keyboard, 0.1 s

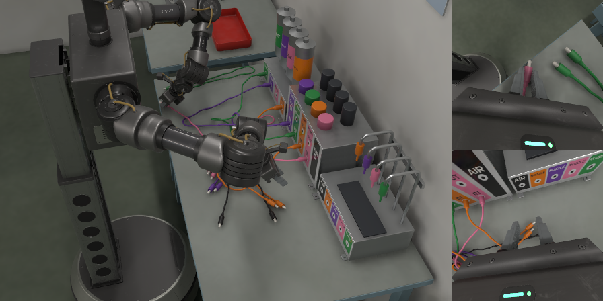R 170 1262 1148, 56 82 13, 22 0 -98, 34. L -259 1402 1693, -46 82 35, 61 0 79, 15. Base. Camera 1420, 0 70 71, 100 1 0

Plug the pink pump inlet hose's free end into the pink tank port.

L> r8 x15
